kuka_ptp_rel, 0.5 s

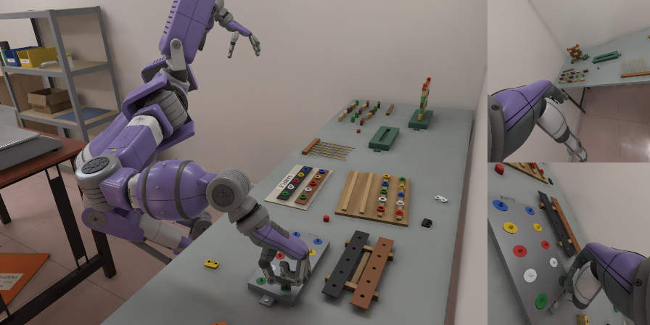R joints 148 120 -105 97 69 -56 -11, 320 -681 29, -8 -30 -95, 97 -24 0, 0, tips 18 38 106, 19 52 108, 7 44 69, -10 41 61. L joints 52 100 31 118 103 -94 33, 391 349 309, 0 0 -100, -100 0 0, 96, tips 15 12 123, 21 -106 124, 4 -106 125, -13 -107 122. Torso joints 266. Camera 202 -1178 541, 9 90 -43, 99 -13 -6

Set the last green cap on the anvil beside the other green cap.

R: PTP_REL {A1 0.45, A2 0.12, A3 -0.88, A4 -0.10, A5 0.99, A6 0.23, A7 0.19}
L: PTP_REL {A1 0.02, A2 0.15, A3 0.08, A4 -0.13, A5 0.13, A6 0.00, A7 -0.05}
SET_torso({t1 -0.9})
